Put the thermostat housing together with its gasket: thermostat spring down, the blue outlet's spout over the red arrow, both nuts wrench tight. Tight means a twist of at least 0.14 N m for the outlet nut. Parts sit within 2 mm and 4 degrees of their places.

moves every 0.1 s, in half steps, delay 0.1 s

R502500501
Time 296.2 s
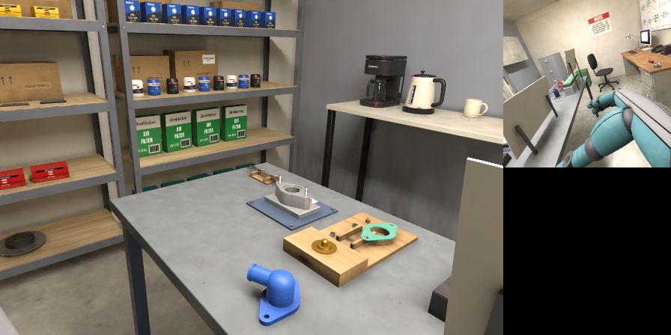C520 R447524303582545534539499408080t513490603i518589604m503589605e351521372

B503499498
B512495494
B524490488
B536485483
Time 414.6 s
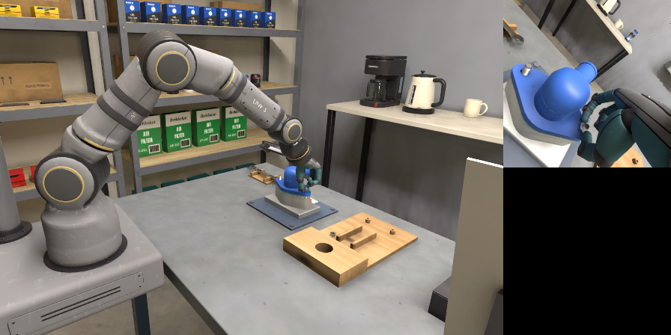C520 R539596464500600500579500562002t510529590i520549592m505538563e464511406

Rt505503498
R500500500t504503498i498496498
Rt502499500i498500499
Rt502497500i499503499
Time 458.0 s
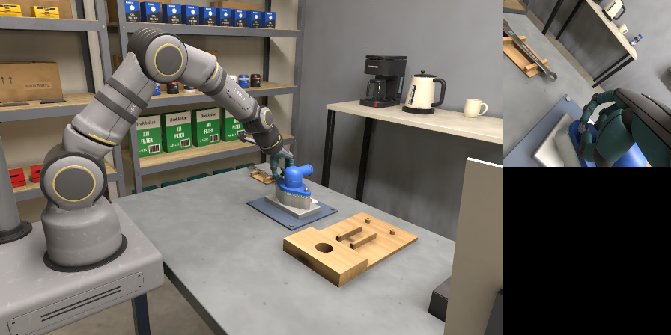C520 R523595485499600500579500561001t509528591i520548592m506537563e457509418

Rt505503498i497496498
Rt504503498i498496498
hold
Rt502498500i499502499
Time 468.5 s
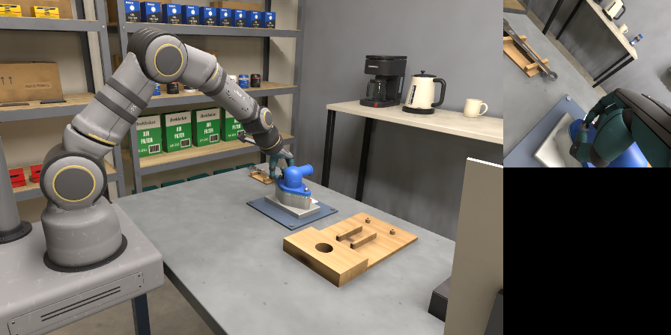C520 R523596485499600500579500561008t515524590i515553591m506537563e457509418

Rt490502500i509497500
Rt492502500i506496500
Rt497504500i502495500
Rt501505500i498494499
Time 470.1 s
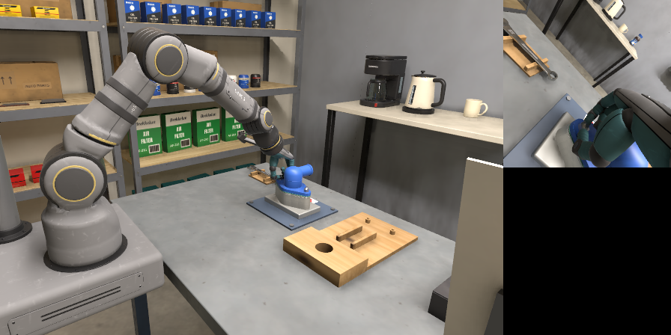C520 R523596485499600500579501561003t515527590i515549592m506537563e457509418

Rt501496500i499505500
Rt498498500i501503500
Rt493499500i505500500
Rt490501500i509497500
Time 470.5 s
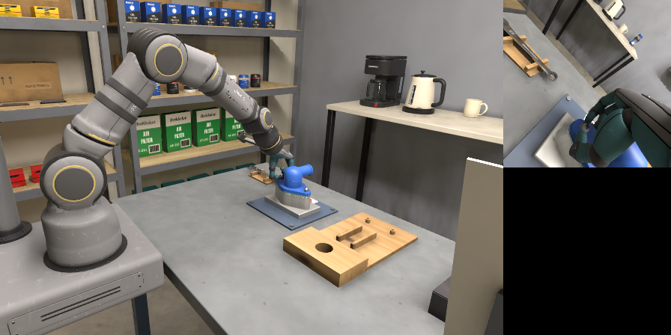C520 R523596485499600500579500561008t514524590i516553592m506537563e457509418

Rt490502500i508496500
Rt495503500i504496499
Rt500505500i499495499
Rt504507499i497494498
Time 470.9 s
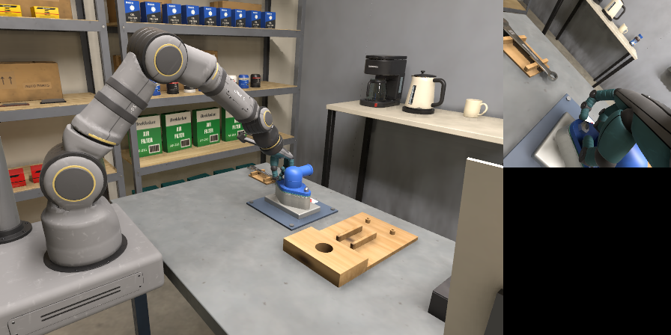C520 R523596485499600500579500561003t505527590i524549591m506537563e457509418

Rt505505500i496494499
Ri497496499
Rt504502499
Rt505502499i497497498
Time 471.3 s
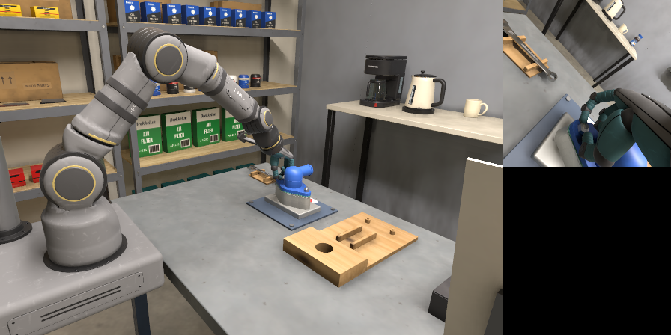C520 R523595485499600500579500561000t507529591i522547592m506537563e457509418

Ri496497498
Rt506502499
Rt507502499i497497498
Rt507502498i497496497
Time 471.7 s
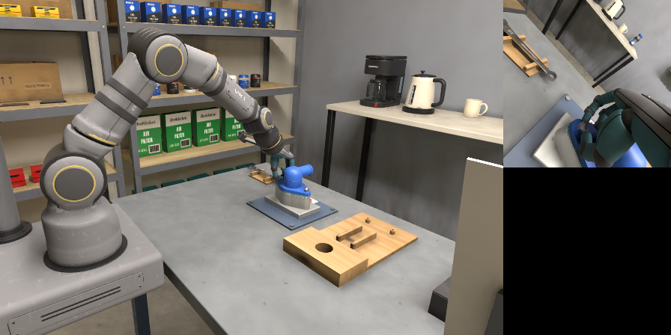C520 R523595484499600500580500561002t510528591i518549593m506537563e457509418

Rt506503498i498496498
Rt504499499i499500499
Rt503498500i500502500
Rt502497500i499505500
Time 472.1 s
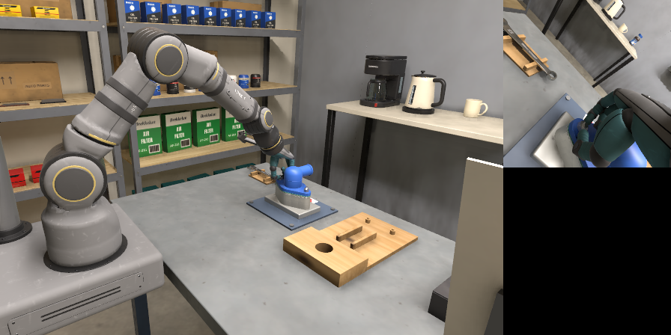C520 R523596484499600500580501561005t515526590i515550592m506537563e457509418

Rt500497500i500504500
Rt496498500i504502499
Rt491500500i508499499
Rt490502500i509496500
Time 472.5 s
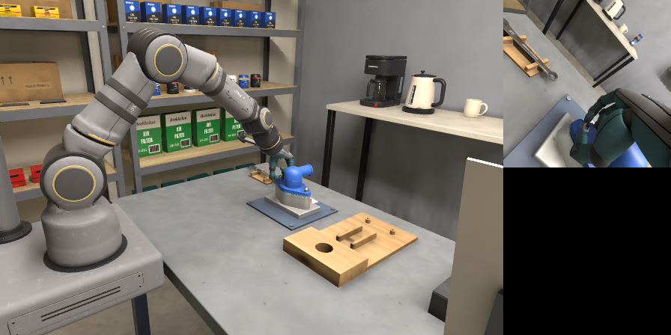C520 R523596485499600500579500561009t511524590i519553592m506537563e457509418

Rt492503500i505496500
Rt498504500i501495500
Rt502506500i497494499
Rt504507499i496493498
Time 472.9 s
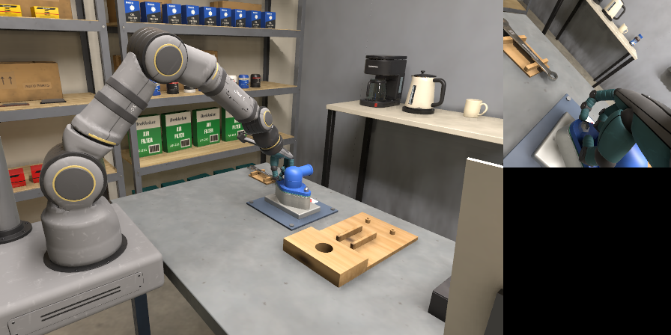C520 R523596485499600500579500561003t505527590i524549592m506537563e457509418

Rt505504499
Ri498497498
Rt504502499i497497498
Rt504502499
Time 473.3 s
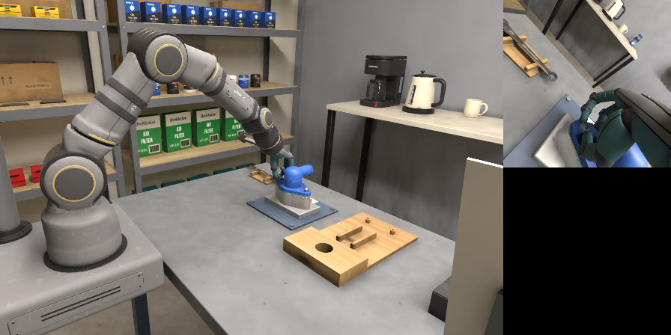C520 R523596485499600500579500561000t508529590i522547592m506537563e457509418

Rt505501499i496497498
Rt506502499i496497498
Rt506502498i496497498
Rt505503498
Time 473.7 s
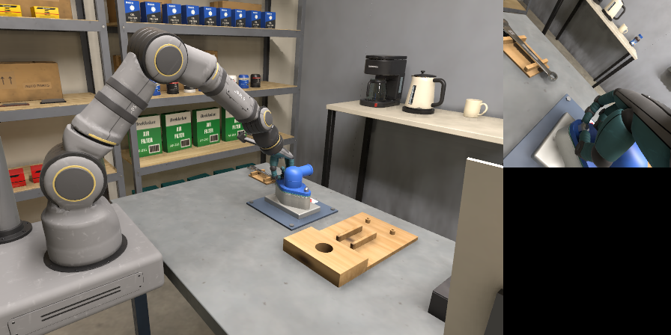C520 R523596485499600500579500561002t512528591i517549592m506537563e457509418

hold
Rt501498500i499501500
Rt501497500i499504500
Rt501496500i500505499
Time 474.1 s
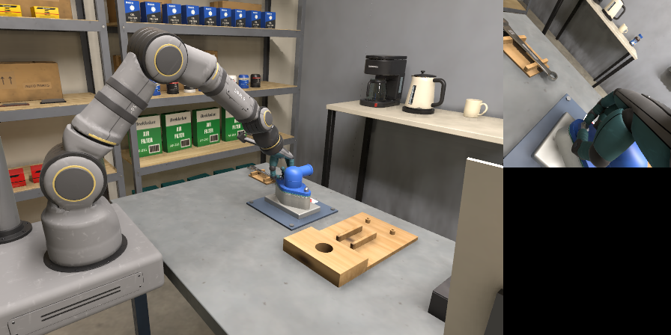C520 R523596485499600500579501561005t515526590i515550592m506537563e457509418

Rt498498500i503503499
Rt493499500i506500500
Rt490501500i509497500
Rt491502500
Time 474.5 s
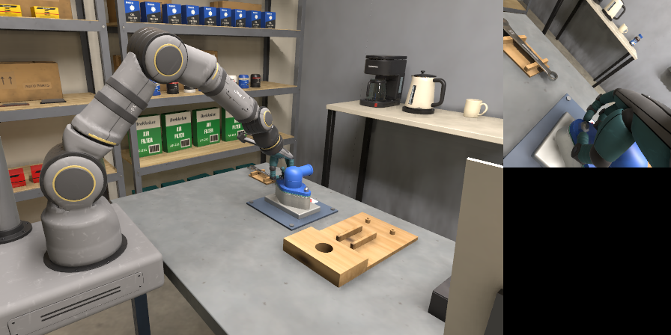C520 R523596485499600500579500561008t511524590i519553592m506537563e457509418

Rt496503500i503496500
Rt501505500i499494500
Rt504507499i496493498
Rt504505499
